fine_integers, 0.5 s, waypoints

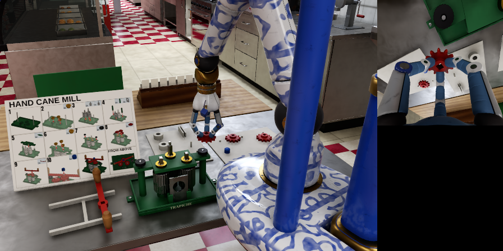R 400 21 158, 1 -2 -100, 94 33 1, 22, tips 0 -20 145, 16 10 145, -16 9 145. Base. Camera -417 630 689, 75 -49 -44, -55 -83 -1
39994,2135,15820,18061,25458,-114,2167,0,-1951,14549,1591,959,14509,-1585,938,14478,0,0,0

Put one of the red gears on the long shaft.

39039,16387,21473,16827,26351,-114,686,0,-362,13799,-234,-292,13316,197,-104,13383,8,6,0
